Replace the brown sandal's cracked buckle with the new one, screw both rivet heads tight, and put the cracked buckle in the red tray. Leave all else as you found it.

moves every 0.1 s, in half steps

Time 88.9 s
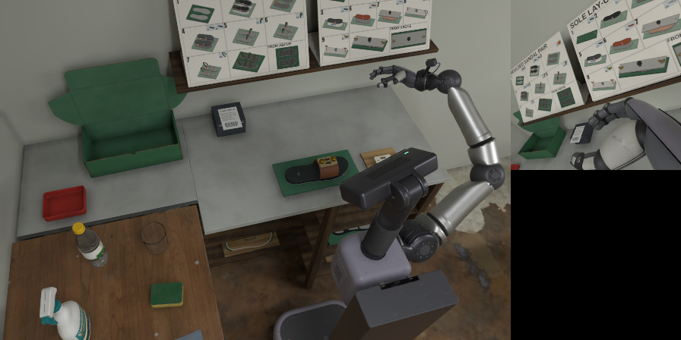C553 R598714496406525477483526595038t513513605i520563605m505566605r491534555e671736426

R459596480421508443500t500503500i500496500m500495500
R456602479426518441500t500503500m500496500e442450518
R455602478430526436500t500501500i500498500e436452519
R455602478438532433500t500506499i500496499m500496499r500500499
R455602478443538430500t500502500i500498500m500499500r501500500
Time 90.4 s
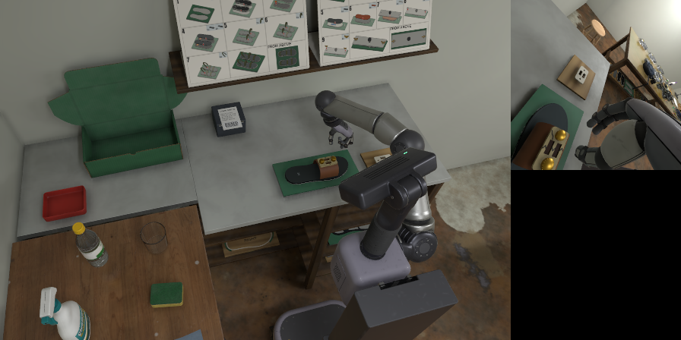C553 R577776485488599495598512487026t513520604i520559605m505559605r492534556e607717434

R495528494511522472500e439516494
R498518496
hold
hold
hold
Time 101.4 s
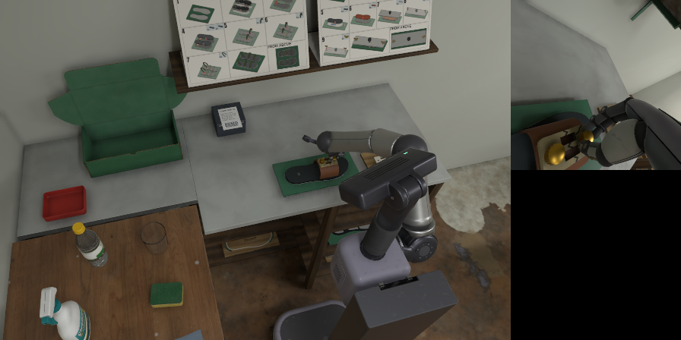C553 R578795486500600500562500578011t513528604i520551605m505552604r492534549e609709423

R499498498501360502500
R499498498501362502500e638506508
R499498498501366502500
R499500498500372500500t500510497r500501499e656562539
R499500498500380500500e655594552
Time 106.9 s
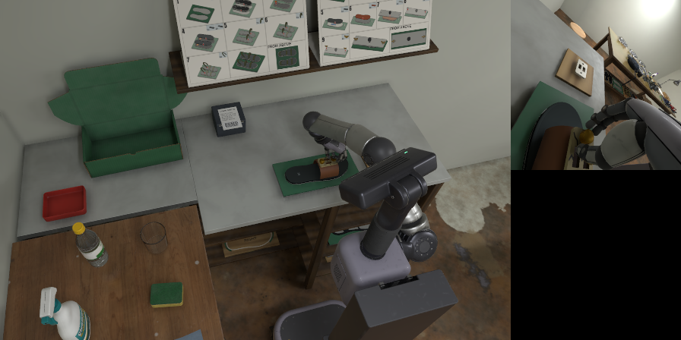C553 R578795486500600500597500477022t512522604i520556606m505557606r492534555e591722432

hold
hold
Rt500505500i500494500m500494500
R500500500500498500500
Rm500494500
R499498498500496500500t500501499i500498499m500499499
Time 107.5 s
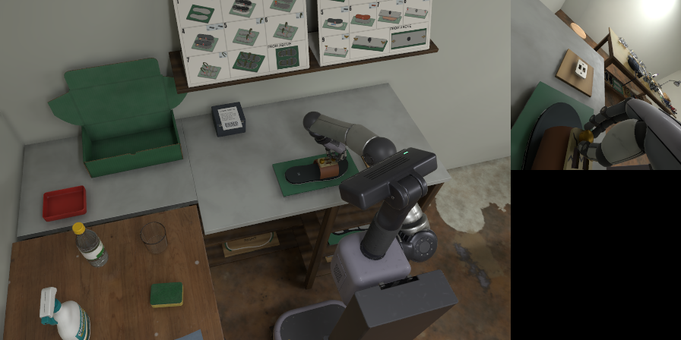C553 R578795486500600500598500478013t513526605i520552606m505552606r492534555e591722432

R499498498500496500500t501505498i499497498m500498498r500500499
R499498498500490500500t501509497i499495498m500496498r500500497
R499498498500468500500t501510497m500496498
R499498498500440500500i499494499
R499498498500406500500m500496498r500500498e523454457
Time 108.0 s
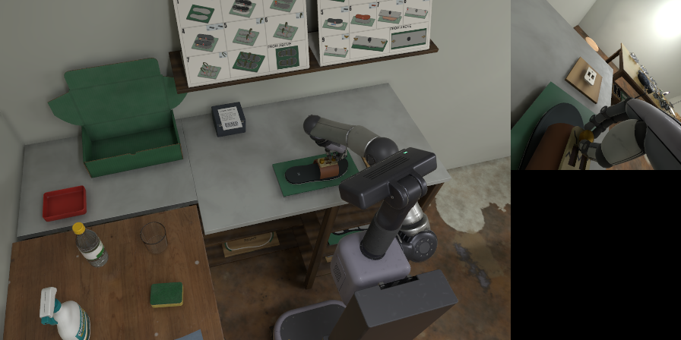C553 R578795486500600500600500501011t513528604i520552605m505552605r492534552e592720429

R499498498500382500500i499494498r500500498
R499498498500368500500r500500498e559440448
R499498498500362500500r500500498
R498498496500362500500e590452464
R500498496500362500500r500501498
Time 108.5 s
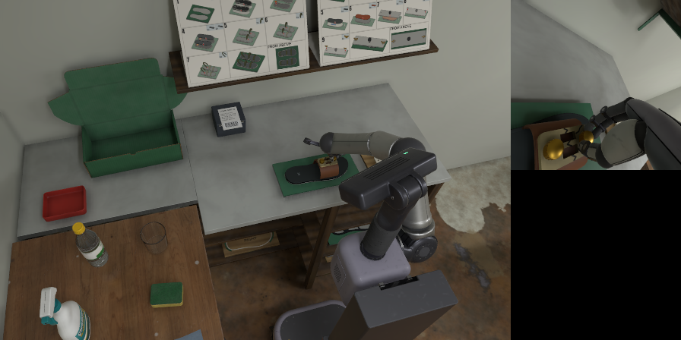C553 R578795486500600500554500584011t513527604i520551605m506551604r492534549e604708419

R498498496500360500500e619478492
R498498496500362500500
R499498498501368502500
R499498498501376502500t500509497m499497499r500501499
R499500498501384502500e676590567
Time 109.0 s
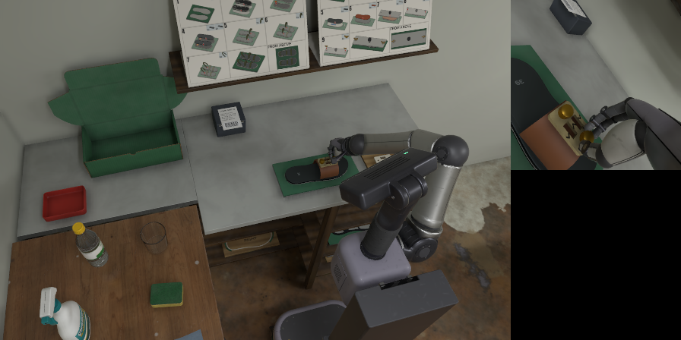C553 R578795485500600499459501591011t512528604i520551605m505552604r492535548e632708422

R497500499500388500500
R500498500500390500500
R503498501500390500500
R503498501501386502500t501508498i499497499r500501499
R503498501501380502500t501509498i499496499
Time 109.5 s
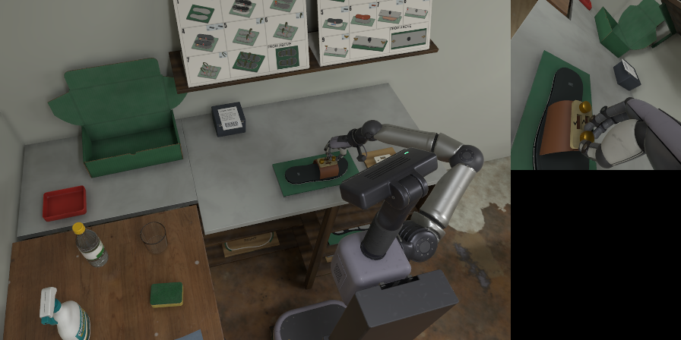C553 R578795485501600499405501532011t513528604i520551605m505552605r492536547e659735437

R501498502501370502500
R498498501501362502500t499508498e446560562
R496500500501358502500i499494498
R496500500500358500500
R496500500500360500500
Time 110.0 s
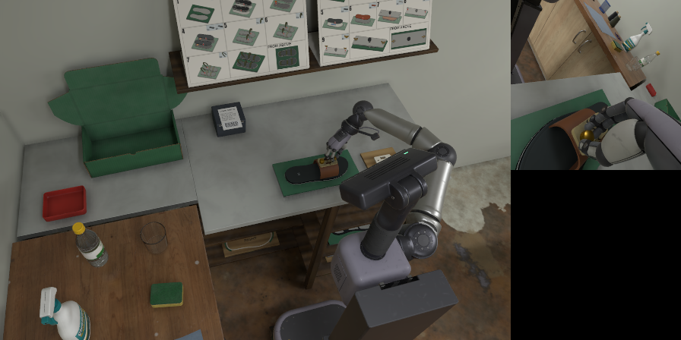C553 R579795486500600501423500436011t513529604i520552605m504552605r492537546e648748449

R495500498500370500500
R496500497499388498500
R496498497499420498500
hold
R496498497501482497500
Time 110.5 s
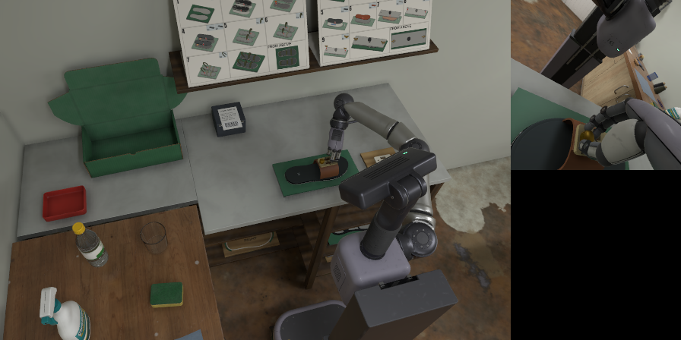C553 R579795486499600499476499403011t513528604i520551605m504552605r492537546e630750455

hold
Rt498505498i500496499m501497499
hold
Rr500500501
Ri499497499
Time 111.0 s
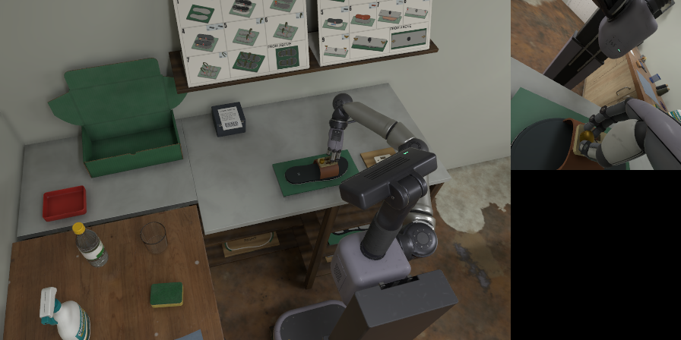C553 R578795486500600500478500403011t512527604i521551605m505552605r492537547e629749455

R496500497
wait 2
R496498497t500504499i499498500m500498500
R496498497500502500500t500501500i500499500m500499500
Rt500499500i500501500m500501500
R496498497500510500500t500498500i500502500m500503500
R496498497500532500500t499497500i500503500m500504500e530504496
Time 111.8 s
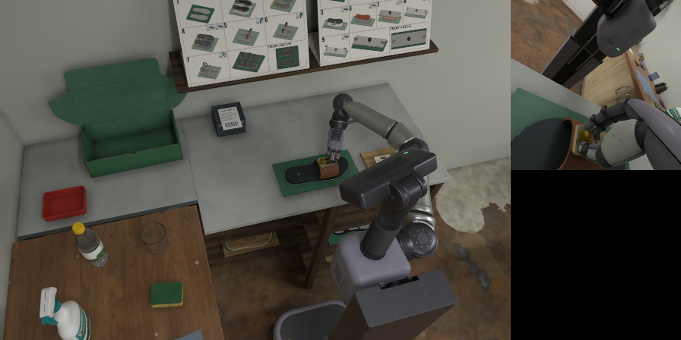C553 R578795486500600500474500403015t512525604i520553605m506554605r492537547e630749455

R499498498500562500500m500503500
R501498497500594500500
R501496497500618500500t500499500i500502500r500499503
R500496496500632500500r500498505
R500496496500638500500t501499500r500498506e607478442
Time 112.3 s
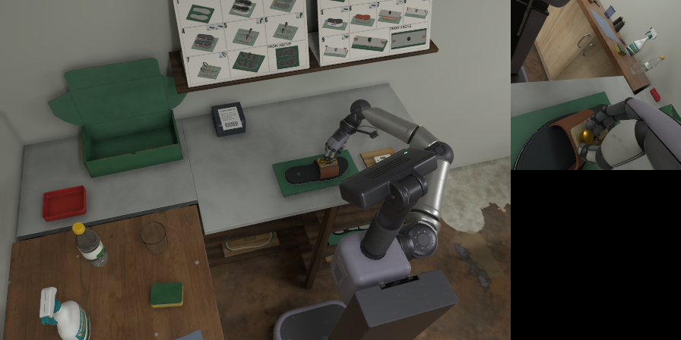C553 R578795486501600500414501449020t512523604i520556605m506556605r492535551e646747450

R500496496501640502500m500501500r500498505
R497496495502640504500
R496496496502632504500
R495496494500624504500r500500501
R494496496499616503500
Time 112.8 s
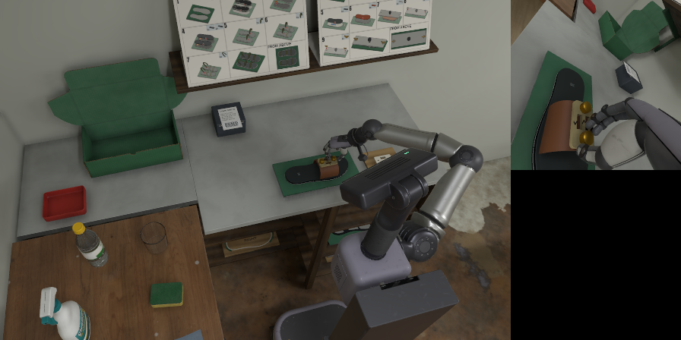C553 R578795485501600500410501544021t513523604i520556605m506557605r492534555e659736437

R496496496499614503500
R496496497501614502500
R499496498501616502500e322366412
R502496499503620501500
R501498502503628501500e319444433
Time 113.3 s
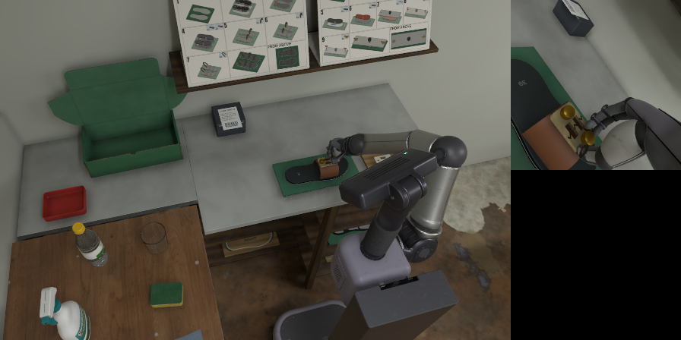C553 R578794485500600499474501597021t513523604i520556605m506557605r492534555e630707421

R501498502503634501500
R497498504503638501500
R497500499500640500500
R495500498500640500500e403538526
R494502496500638500500e435548554
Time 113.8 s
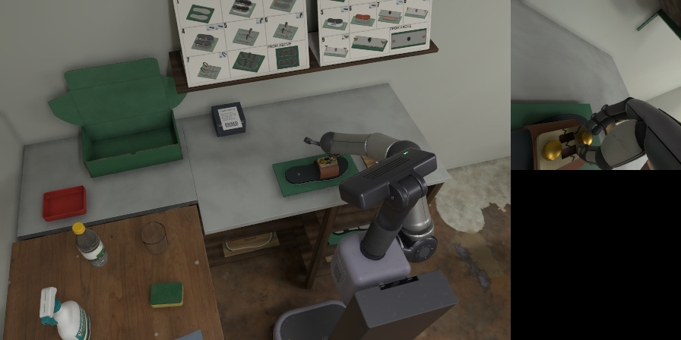C553 R578794486500600500570500571021t513523604i520556605m506557605r492534555e601707416

R496502497500638500500e453558568
R499502498500638500500
R499502498499624498500
R499500498499604498500e474554551
R499500498499570498500
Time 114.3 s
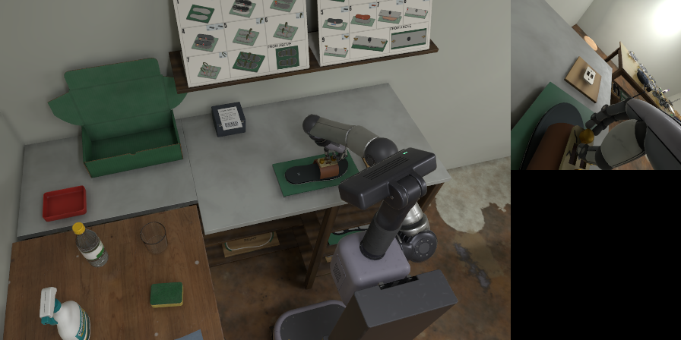C553 R577794486500600500599500487021t513523604i520556605m506557605r492534555e592720429

hold
R501500497
hold
R499498498500500500500
hold
hold
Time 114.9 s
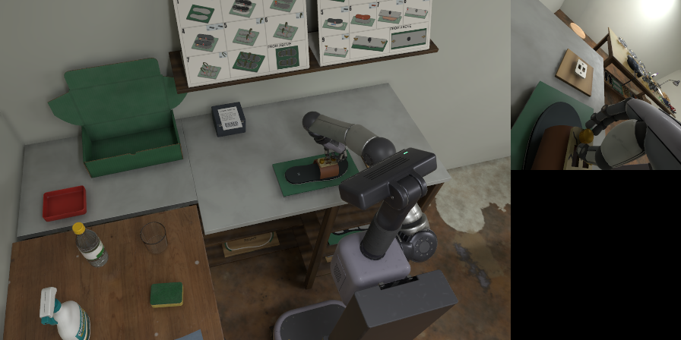C553 R578795486500600500597500477021t513523604i520556605m506557605r492534555e591722432

Rt500504500i500494500m500495500
R501500497
R501500497500498500500m500495500
R499498498501496502500t500503500i499499499m500496500
R499498498t500501500i499497499m500499500
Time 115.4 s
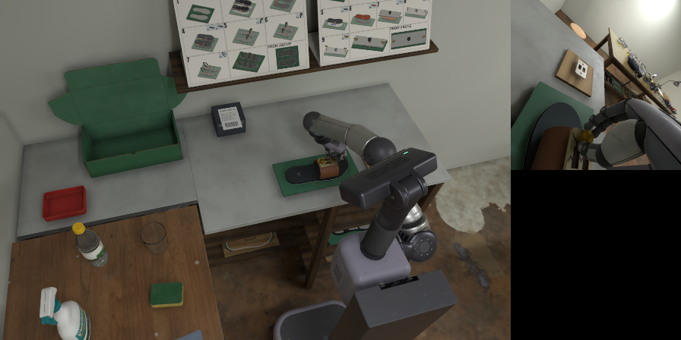C553 R578795486500600500598500478014t513526604i521552606m506552605r492534555e591722432

R499498498500490500500t501506498i499495498m499498498r500500498
R499500498500468500500t501508498i499493499m499496498
R497498499500440500500t500506498i499495499m500497499r500500497
R498498496500406500500t500506498i499494498e524454459
R498498496500382500500i499494498m500497499r500500498
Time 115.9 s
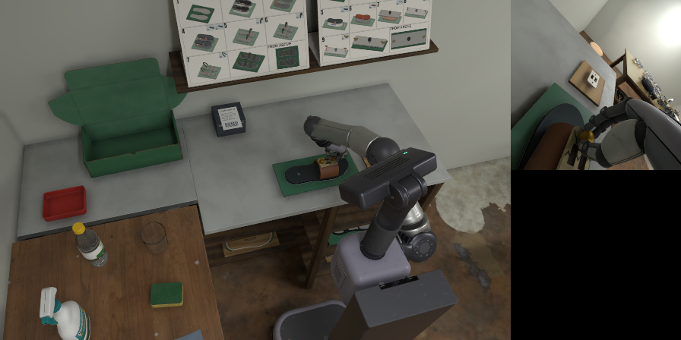C553 R578795486500600500600500509011t513527604i520551606m505552605r492534552e593718427

R498498496500368500500t500507498r500500498e560440450
R498498496500362500500t500508498m500496499r500500498
R498498496500360500500t500510497m500496498r500500498e590452464
R500498496500360500500i499494498r500500498
R500498496501360502500r500501498e619480492
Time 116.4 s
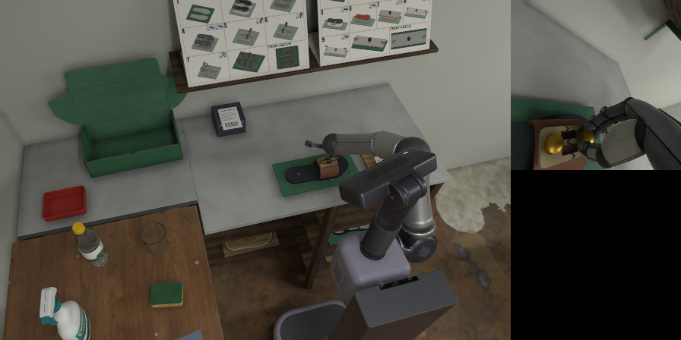C553 R578795486500600500545500590011t513527604i520550605m505551605r492534550e609707419

R500498496501362502500
R501498497501370502500
R499498498501378502500r500501499e664552551
R497500499500384500500
R498500501500388500500e669628575
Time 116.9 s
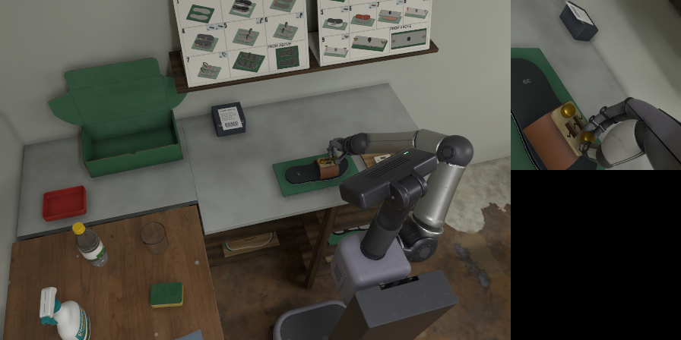C553 R578795485500600499452501588010t512528604i520550605m505552605r492535548e640712426

R500500500502390499500t502505499i499497499m500497499r500501499
R503498501503390501500
R503498501501386502500t502507498m500496499
R503498501501380502500t501508498i499496499
R501498502501370502500t500509498i499495499
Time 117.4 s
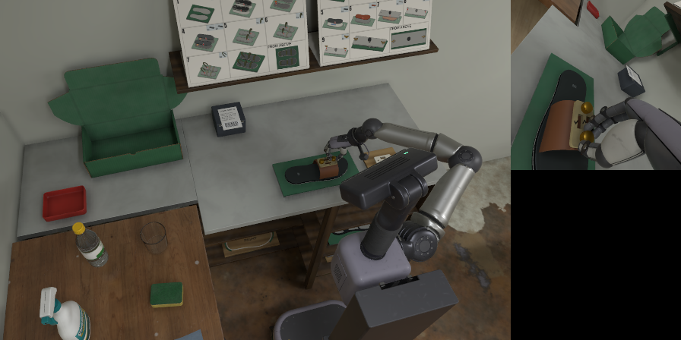C553 R578795486501600499403501523011t513527604i520551605m505551605r492536547e660739439

R500498500501362502500t500509497i499494498m500496498
R497498499501360502500i499493498m500495498
R496500500501358502500e401534561
R496500500501358502500
R496498497500370500500
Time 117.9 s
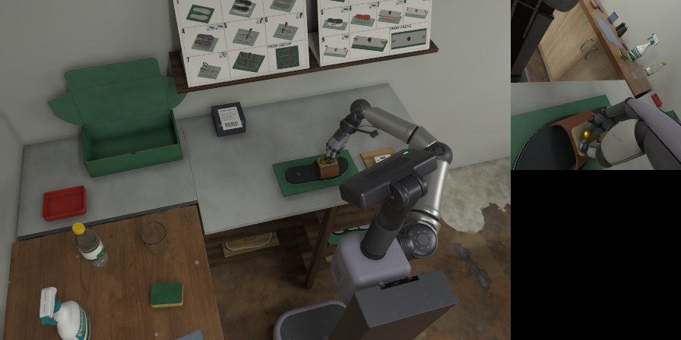C553 R579795486499600500430500428011t513528604i521550606m505552605r492536547e644749452

R496498497499388498500
R496498497501422497500
R496498497501456497500
hold
hold
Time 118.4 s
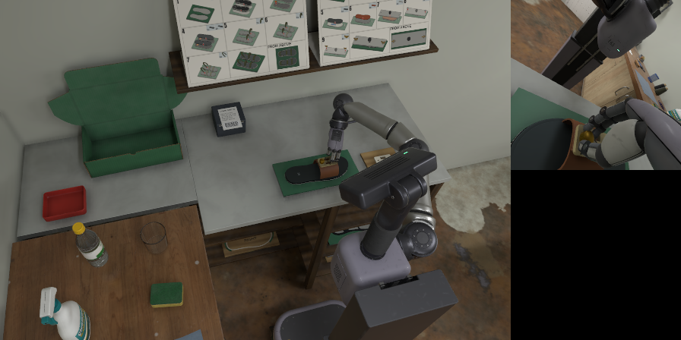C553 R578795486499600499477499403011t513527604i521550605m505551605r492536547e630750455

hold
Rt499509497i499495498m500496498
Rt500504499i499498499m500498499
R497498499500502500500t500499500i500501500m500501500
R497498499500504500500t500498500i500502500m500502500
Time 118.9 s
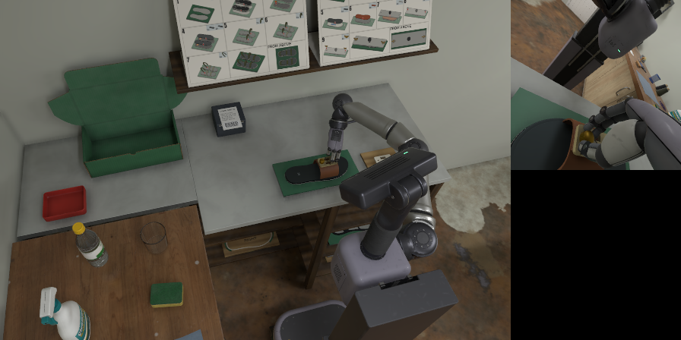C553 R578795486500600500477499403012t513526604i521551605m505552605r492536547e629750455

R497498499500510500500t500497500i500503500m500503500
R499498498502532499500t500497500i500503500m500503500
R499498498502560499500t500498500
R501498497500594500500t501500500e587494477
R502498495500618500500t500500501i500503500m500501500r500499504
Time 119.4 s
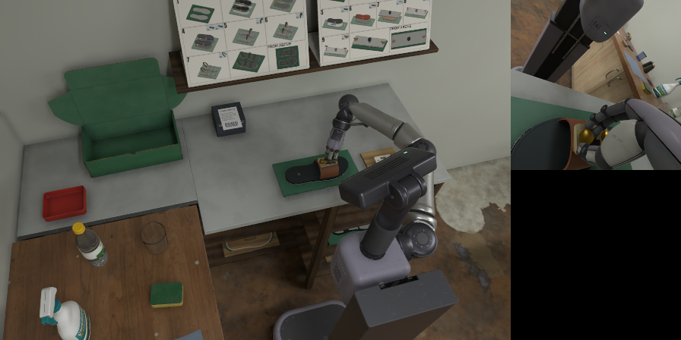C553 R578795486500600500449501414019t513523604i521554606m505555605r492536547e637749454

R500496496500634500500t500499500m500501500
R500496496501638502500r500499504
R497496495499640503500t500499500i499500500r500499504e594472438
R497496495500638504500r500499504
R496496496500632504500r500499504
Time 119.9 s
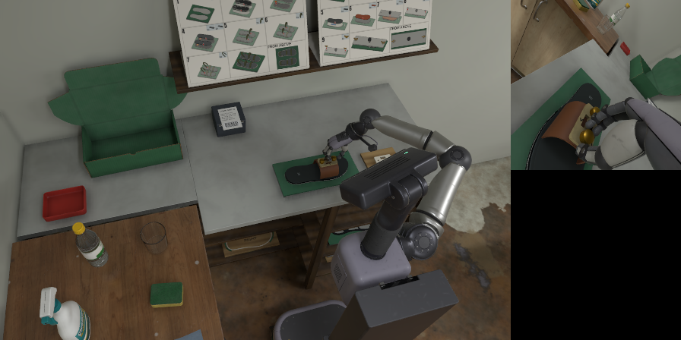C553 R579795486501600500400501499021t513522604i520557606m505556605r492534553e658743442

R496496496502624504500
R494496496501618502500
R496498496499614503500
R498498496499614503500
R501496497501616502500
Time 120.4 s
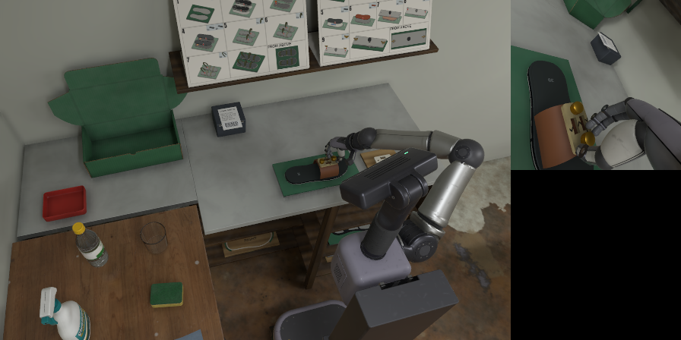C553 R578795485500600499436501576021t513522604i520556606m505556605r492534555e648718429

R500496500500620500500
R501496502500626500500
R499498503503634501500
R498498501503638501500e360502478
R496498500502640499500
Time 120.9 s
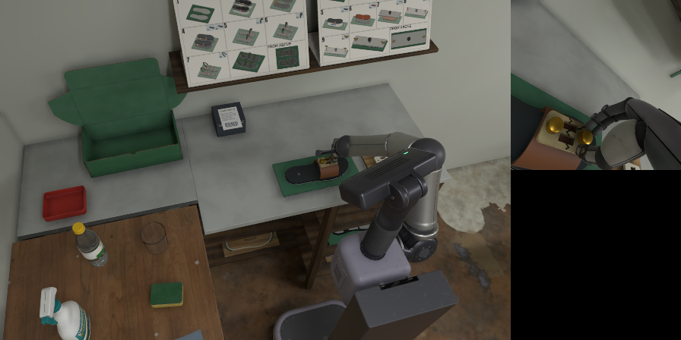C553 R579794486500600500525500597021t513522604i520556606m505556605r492534555e611705416

R495500498500640500500e400536523
R495502498500638500500e418548541
R494502496500638500500e447558564
R496502497497636499500e463564574
R501502497497624499500
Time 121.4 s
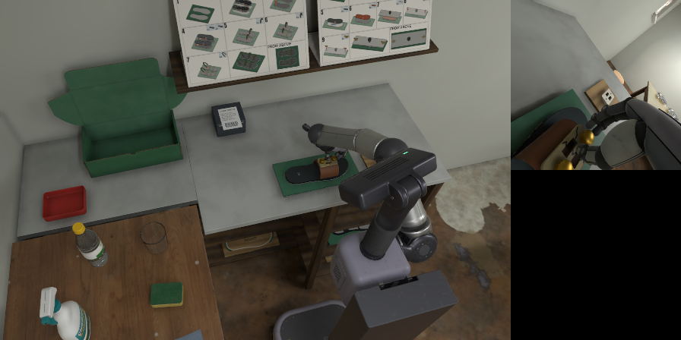C553 R578794486499600500596501527021t513522604i520556606m505556605r492534555e595715425

R502502499499606498500
R499500498499570498500
hold
R501498497500512500500
hold
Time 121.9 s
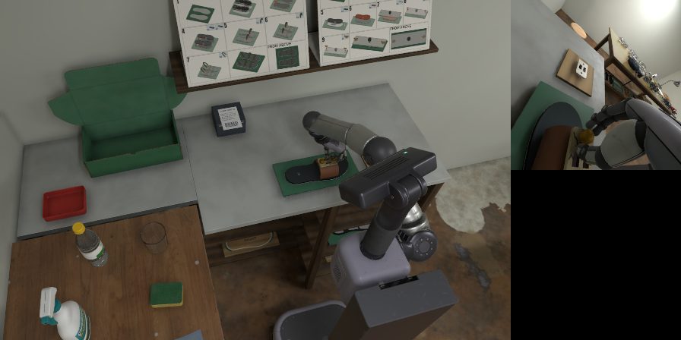C553 R578795486500600500597500478021t513522604i520556606m505556605r492534555e592722432

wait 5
R502500499
hold
hold
hold
R499498498t500502500i500497500m500498500
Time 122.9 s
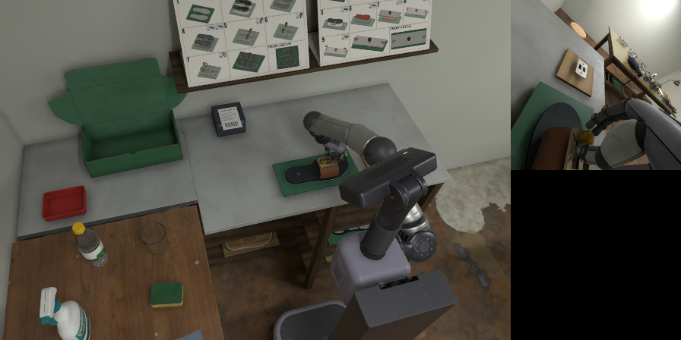C553 R578795486500600500597500477021t513522604i520556606m505556605r492534555e592722432

Rt500505500i500494500m500496500
R499498498500498500500m500496500
R499498498500496500500t500504500m500496500
Rt500501500i500498499m500500499
R498498496500490500500t500505498i499496498m500498499r500500498e506496499
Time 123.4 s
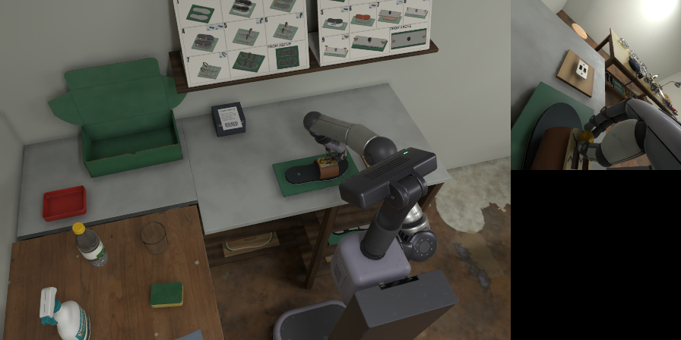C553 R578795486500600500598500479014t513526605i520552606m505553605r492534555e592722432

R498498496500468500500t500507498e510484488
R498498496500440500500t500507498i499495499m500497499r500500497
R501496497502406499500m500497499
R500496496502382499500r500500498e542444450
R500498496500368500500t500507498m500497499r500500498
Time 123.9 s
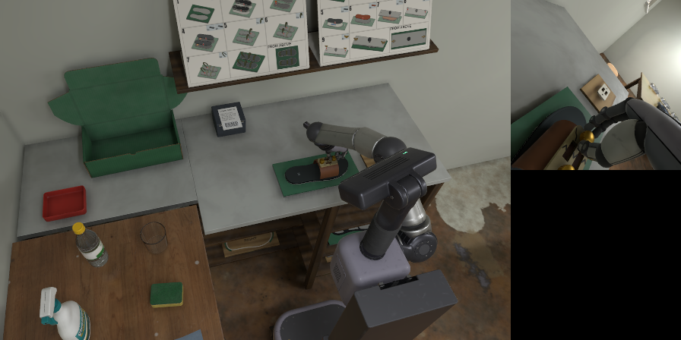C553 R578795486500600500593500537012t513527604i520551606m505552605r492534552e596715426

R501498497500362500500t500508497i499495498m500497499r500500498
R501498497500360500500t500509497i499494498m500496499r500500498e590454464
R500498496500360500500t500510497r500500498
R500498496500362500500r500500498e620482494
R501498497500362500500r500501498
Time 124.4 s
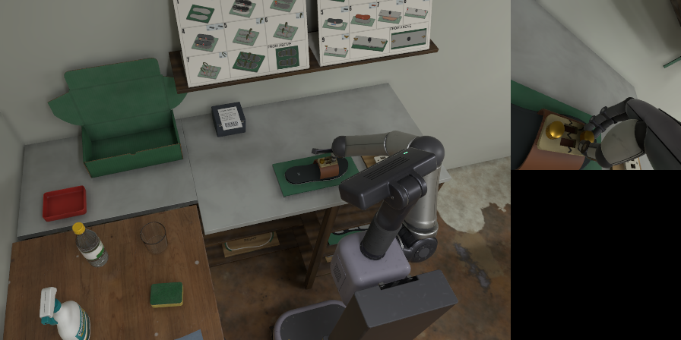C553 R578795486500600500515500599011t513527604i520550605m505552605r492534549e615706419

R501498497500368500500
R501498497501376502500
R499498498501384502500e672592564
R500498500501390502500m499495498r500501499
R501498502501392502500
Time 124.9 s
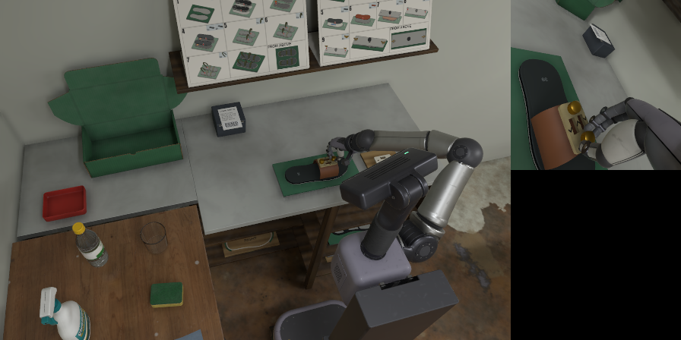C553 R578795485500600500432500573011t512528604i520550605m505552605r492535547e648718429

R504498503500390500500
R504498503500386500500
R503498501500378500500
R501498502501370502500
R500498500501364502500
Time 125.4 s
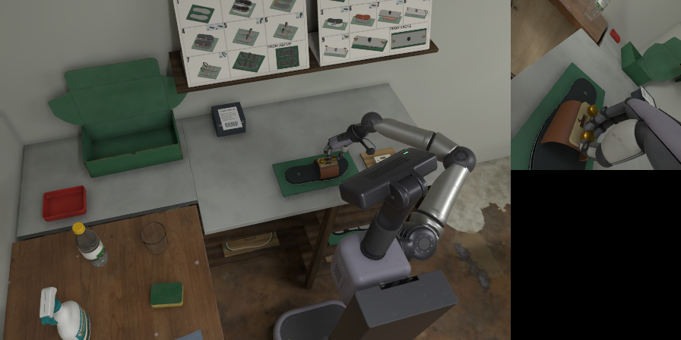C553 R579795486501600500400501494011t513528604i520551606m504552605r492536547e658742441

R498498501499360503500e420544564
R497500499498358501500
R497500499500358500500
R496500497500370500500
R496498497499388498500
